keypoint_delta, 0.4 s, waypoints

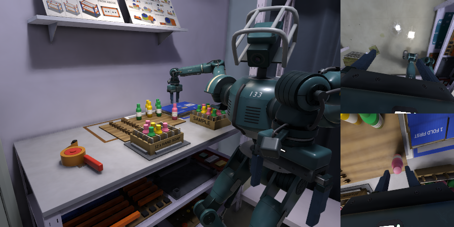R 34 364 1480, 0 100 0, 75 0 67, 42. L 216 273 340, 0 100 0, -46 0 89, 110. Base. Camera 512, 0 29 96, 100 0 0

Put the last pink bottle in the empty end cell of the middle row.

R499528500501500499501500499 B500500500
